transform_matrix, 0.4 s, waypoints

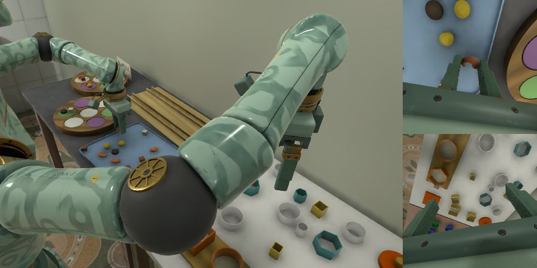R 498 -471 294, -1 0 -100, 77 64 0, 110. L 480 123 46, 1 0 -100, 3 100 0, 28. Base. Camera 117 -653 634, 56 58 -59, 74 -67 5
right matrix: -0.644 0.765 -0.006 0.498 0.765 0.644 0.000 -0.471 0.003 -0.004 -1.000 0.294; gripper: 0.110
left matrix: -1.000 0.026 0.006 0.480 0.026 1.000 -0.001 0.123 -0.006 -0.001 -1.000 0.046; gripper: 0.028
base: 0.000 0.000 0.000

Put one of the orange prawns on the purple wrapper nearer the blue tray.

right matrix: -0.644 0.765 -0.005 0.497 0.765 0.644 0.000 -0.470 0.003 -0.004 -1.000 0.295
left matrix: -0.977 0.212 -0.002 0.472 0.212 0.977 -0.002 0.204 0.002 -0.002 -1.000 0.074; gripper: 0.027
